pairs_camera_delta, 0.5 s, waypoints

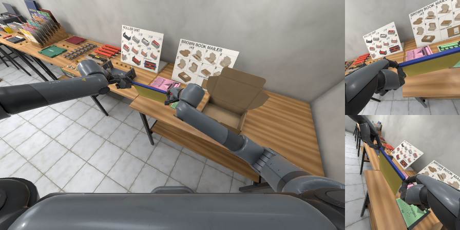R -1 -62 636, -19 50 85, -20 -86 46, 0, tips 35 78 95, 29 107 122, 6 40 65, -13 37 60. L -251 -132 669, 20 61 76, -7 79 -61, 0, tips 35 -78 94, 30 -111 120, 6 -40 65, -13 -37 59. Base. Head 0 54. Camera 647, 0 -59 -81

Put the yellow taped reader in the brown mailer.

R: position x=+61 y=-6 z=-25 rotation rx=+2.2 ry=-12.5 rz=-16.9 thumb thumb_x=+0 thumb_y=+0 thumb_z=+0 index index_x=+2 index_y=+22 index_z=-11 middle middle_x=+0 middle_y=+0 middle_z=+0 ring ring_x=+0 ring_y=-1 ring_z=+1 | L: position x=+70 y=+66 z=-72 rotation rx=+2.1 ry=-8.0 rz=-14.1 thumb thumb_x=+0 thumb_y=+0 thumb_z=+0 index index_x=-1 index_y=+7 index_z=+3 middle middle_x=+0 middle_y=+0 middle_z=+0 ring ring_x=+0 ring_y=+0 ring_z=+1 | base forward=+0 left=+0 turn_left=+0.0
